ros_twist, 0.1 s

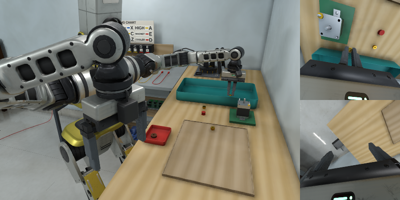R 462 -257 1099, 0 0 -100, 0 100 0, 110. L 336 576 914, -1 0 -100, -91 -41 1, 11. Base. Camera 758 -473 1369, -63 65 -42, 73 68 -3

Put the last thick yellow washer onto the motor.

right_twist: {linear: {x: 0.000, y: 0.000, z: 0.000}, angular: {x: 0.00, y: 0.00, z: 0.00}}
right_gripper: {position: 0.110}
left_twist: {linear: {x: 0.132, y: -0.012, z: 0.030}, angular: {x: 0.00, y: 0.00, z: 0.00}}
left_gripper: {position: 0.000}
cmd_vel: {linear: {x: 0.000, y: 0.000}, angular: {z: 0.00}}
